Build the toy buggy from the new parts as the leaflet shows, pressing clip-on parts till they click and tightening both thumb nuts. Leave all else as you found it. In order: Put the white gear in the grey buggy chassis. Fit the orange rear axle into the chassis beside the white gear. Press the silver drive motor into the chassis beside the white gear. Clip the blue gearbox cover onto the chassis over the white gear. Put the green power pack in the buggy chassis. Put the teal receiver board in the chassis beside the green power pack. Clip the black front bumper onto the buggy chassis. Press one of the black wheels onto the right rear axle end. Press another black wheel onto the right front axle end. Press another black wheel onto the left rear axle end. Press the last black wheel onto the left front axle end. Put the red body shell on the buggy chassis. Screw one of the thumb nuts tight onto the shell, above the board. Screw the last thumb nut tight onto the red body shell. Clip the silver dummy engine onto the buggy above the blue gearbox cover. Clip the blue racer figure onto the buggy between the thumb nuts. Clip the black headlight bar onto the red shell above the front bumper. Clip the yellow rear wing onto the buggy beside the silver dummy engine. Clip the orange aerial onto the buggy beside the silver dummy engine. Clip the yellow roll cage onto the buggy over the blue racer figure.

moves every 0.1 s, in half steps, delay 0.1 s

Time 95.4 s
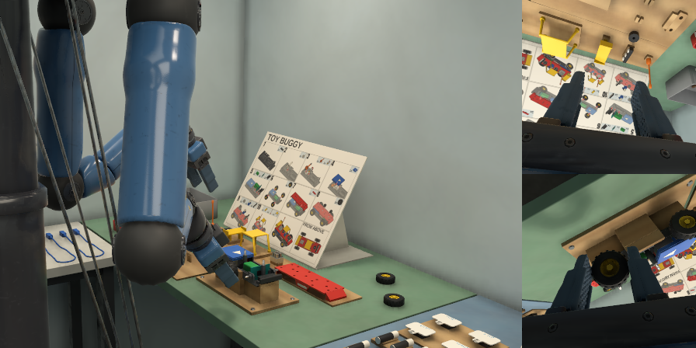C513 R484627583539576553448471581043e463573473 L466601674537587534432500573056e395586602

R524514518
R524502515
R514498511
R506498505
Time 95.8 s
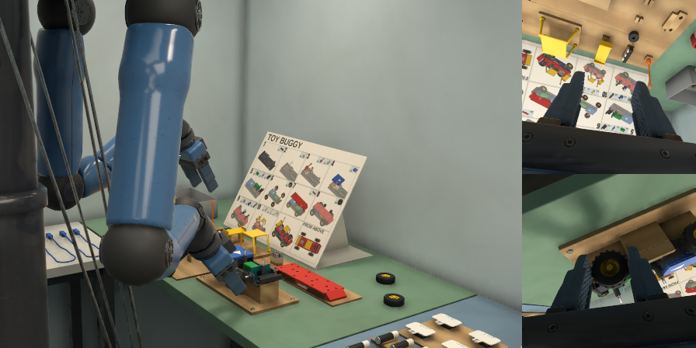C513 R488631586539576552445474579043e458575476 L466601675537587534432500573056e395586602

R503500500
hold
hold
R502498501
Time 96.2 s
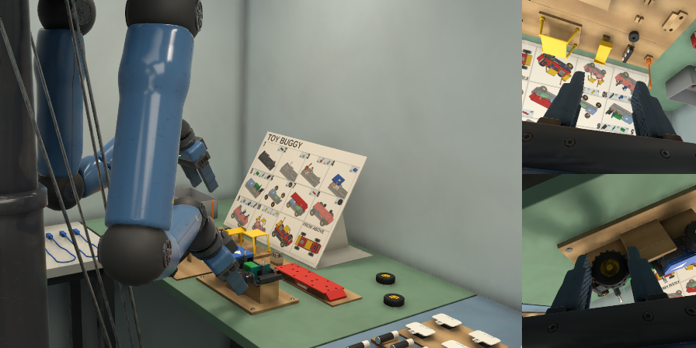C513 R489631586539576552445474579043e457575477 L466601674537587534432500573056e395586602

R505498504
R508498506500498500500
R510500507
R510498507
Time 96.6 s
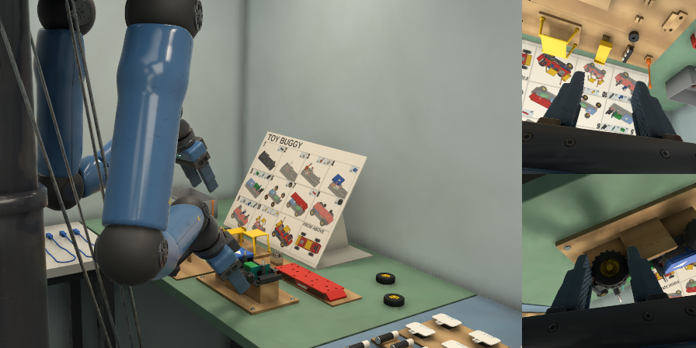C513 R490630587538576552444474579043e456575478 L466601674537587534432500573056e395586602

R510498507
R510498507
R508500506
R508500506
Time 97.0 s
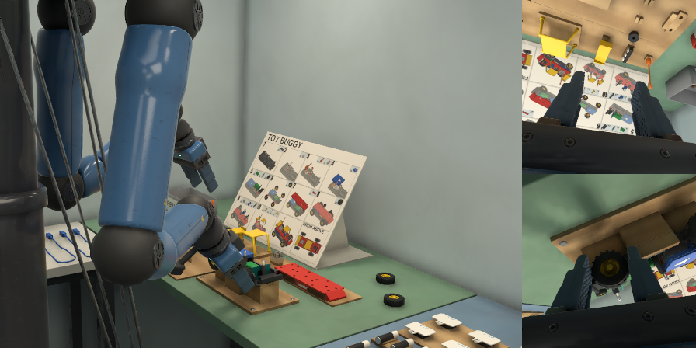C513 R492630589538576552444474579043e454576480 L466601674537587534432500573056e395586602

R510500507
R513500510
R518500513
R521500516
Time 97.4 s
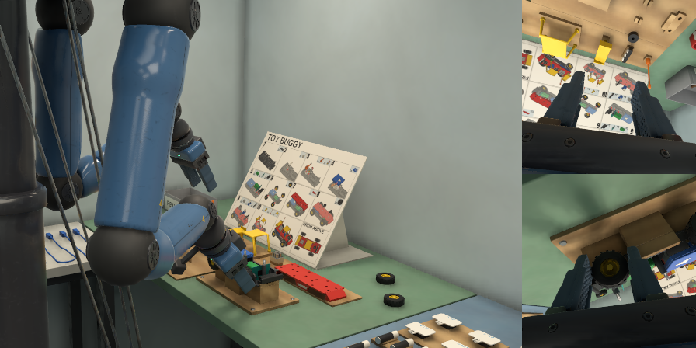C513 R492630589537577552444474578043e453577481 L465601674537586534432501573056e395586602

R522500517
R524500518
hold
R505502504500500500500
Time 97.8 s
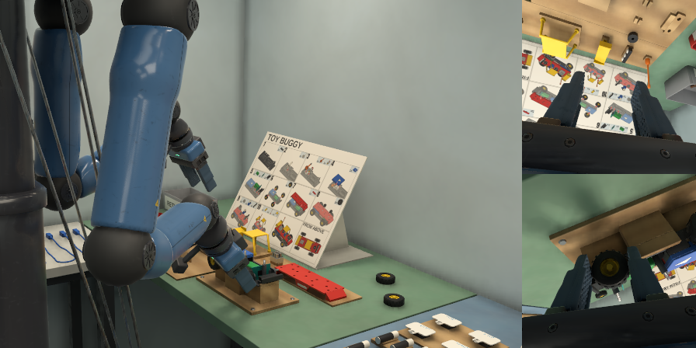C513 R493630589536577552444474578043e452577482 L465601674537586534432501573056e394586602

R505502504501502498500
hold
hold
hold
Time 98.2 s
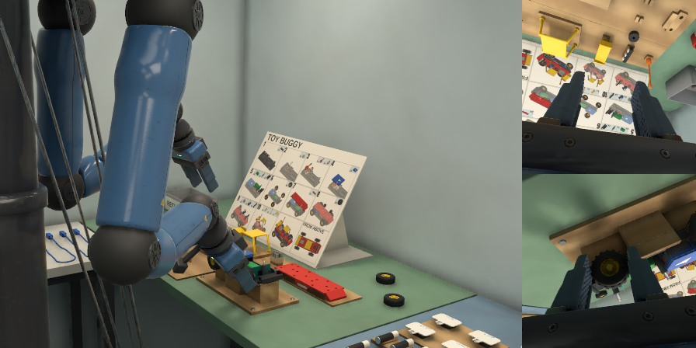C513 R493630589537577552444474578043e453577481 L466601675537587534432500573056e395586602

hold
R502500501500500500500
hold
hold
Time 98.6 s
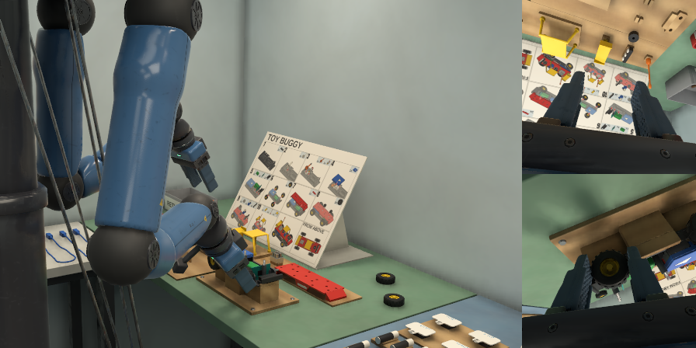C513 R493630589537577552444474578043e453577481 L466601674537587534432500573056e395586602

hold
R500500500
hold
hold
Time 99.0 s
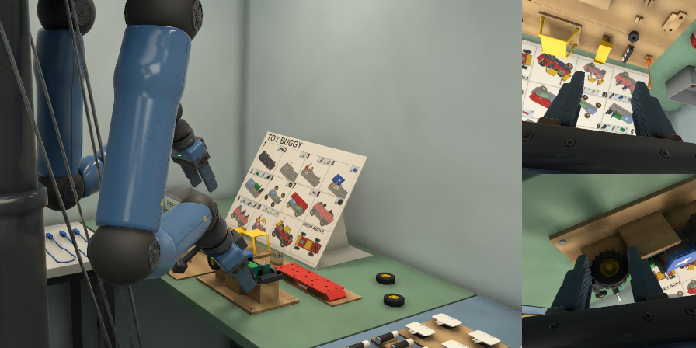C513 R493630589537577552444474578043e453577481 L466601674537587534432500573056e395586602

hold
R500500500500500500513
hold
hold
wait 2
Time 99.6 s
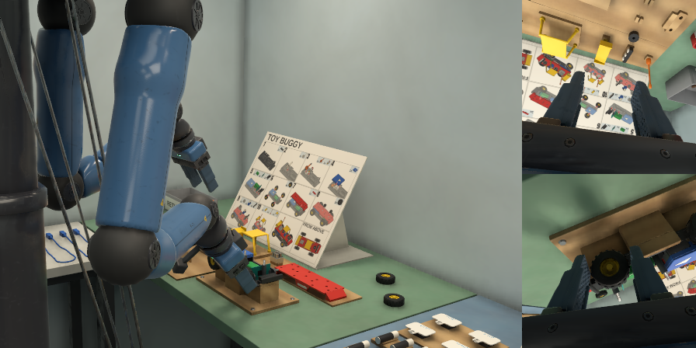C513 R493630589537577552444474578055e453577481 L466601674537587534432500573056e395586602

hold
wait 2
R494484495501502496500
R486472492
R481468488
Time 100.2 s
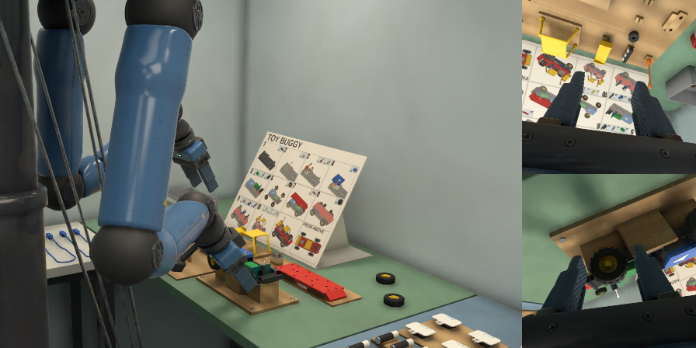C513 R492628589538576552444474579056e454576480 L466601675537587534432500573056e395586602

R482466487
R496462489493494492500
R516460492483486482500
R544462501470474470500
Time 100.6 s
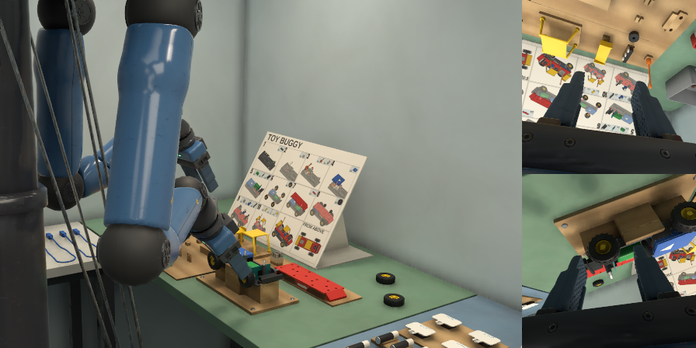C513 R490620586540577550440480578056e457575477 L466601674537587534432500573056e395586602

R571466508458462459506
R583470512452458457500
R584474510448458459500
R587478510445458459500
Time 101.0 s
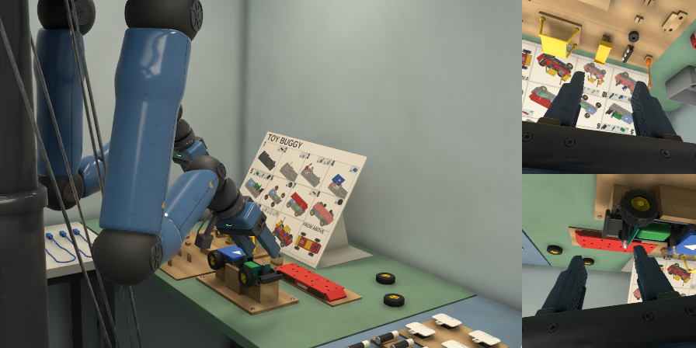C513 R505613588550578539421523557061e453579487 L466601674537587534432500573056e395586602

R588482508444458461500
R587486510443458465500
R589490511441460469500
R590494512438460469500
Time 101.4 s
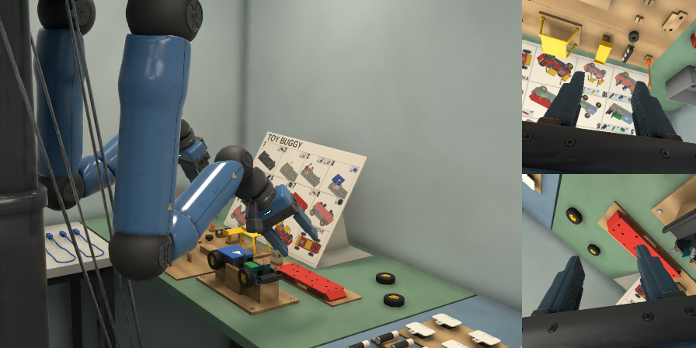C513 R525609590561576524421560511062e455584504 L466601674537587534432500573056e395586602

R589500511437460471500
R586510512436462475500
R586518512435462477500
R583526509434462478500
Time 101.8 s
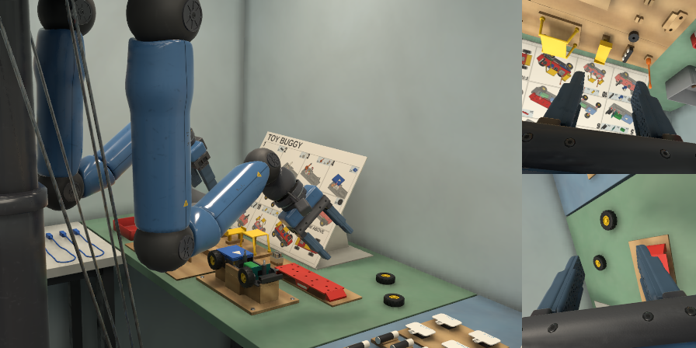C513 R544610592571570508439567458062e461586519 L466601675537587534432500573056e395586602

R578532508433464480500
R574540511430466483500
R572546511431468486500
R567548510431470489500
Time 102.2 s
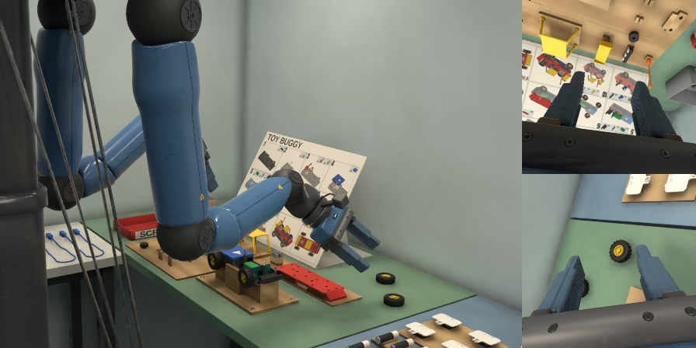C513 R562618594579561493463538415062e469585530 L466601674537587534432500573056e395586602

R561548508434472491500
R545546506455480494500
R526542502480490497500
R510526500
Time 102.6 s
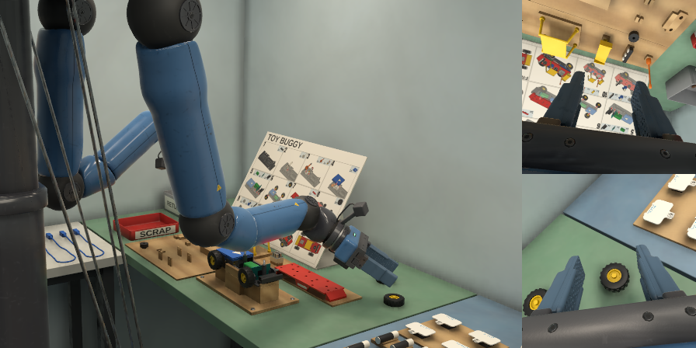C513 R573629595584551484480502402062e477582541 L466602675537587534432500573056e395586602

hold
R500500500500500500500
hold
R500502500
